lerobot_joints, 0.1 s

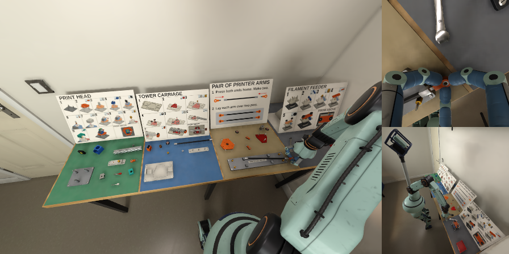R joints 54 44 98 9 35 97, 296 -429 8, 0 0 -100, -93 -37 0, 12, tips 0 -14 132, 12 7 133, -12 7 132. Torso joints 300. Base. Head -8 50. Camera 47 199 696, 64 -9 -77, -14 -99 0
{"j1.pos": 53.7, "j2.pos": 43.7, "j3.pos": 98.0, "j4.pos": 8.8, "j5.pos": 34.7, "j6.pos": 97.4, "grip.pos": 8, "thumb_x.pos": 0.0, "thumb_y.pos": -14.0, "thumb_z.pos": 132.3, "index_x.pos": 12.2, "index_y.pos": 6.8, "index_z.pos": 132.7, "middle_x.pos": -11.7, "middle_y.pos": 6.7, "middle_z.pos": 132.2, "t1.pos": 300.4, "forward.pos": 0.0, "left.pos": 0.0, "turn_left.pos": 0.0, "pan.pos": -7.9, "tilt.pos": 50.0}

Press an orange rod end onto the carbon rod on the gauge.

{"j1.pos": 53.8, "j2.pos": 43.5, "j3.pos": 98.7, "j4.pos": 8.9, "j5.pos": 34.3, "j6.pos": 95.7, "grip.pos": 0, "thumb_x.pos": 0.0, "thumb_y.pos": -13.1, "thumb_z.pos": 131.7, "index_x.pos": 10.5, "index_y.pos": 5.7, "index_z.pos": 131.9, "middle_x.pos": -9.6, "middle_y.pos": 4.9, "middle_z.pos": 131.2, "t1.pos": 300.4, "forward.pos": 0.1, "left.pos": 0.1, "turn_left.pos": 0.0, "pan.pos": -7.7, "tilt.pos": 50.0}
